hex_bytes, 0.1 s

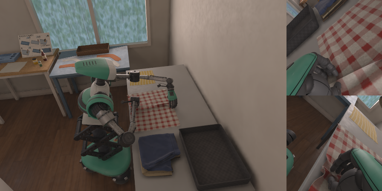R -153 1160 1272, 0 100 1, -12 0 99, 14, tips 16 39 120, 21 66 123, 4 70 124, -13 72 122, -28 74 109. L 171 1160 1300, 1 100 -1, -10 1 99, 20, tips 17 -36 120, 20 -66 124, 4 -77 124, -13 -76 122, -28 -78 109. Base. Camera 1173, -4 62 78, 100 6 0

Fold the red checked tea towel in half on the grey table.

800800800800800800CCB7FE7D48127FF8138108007FC8108007F18007FF7F28017FF7FC7FA800800800CC77FA82680F80080080080080C80680081780080D825800800800800
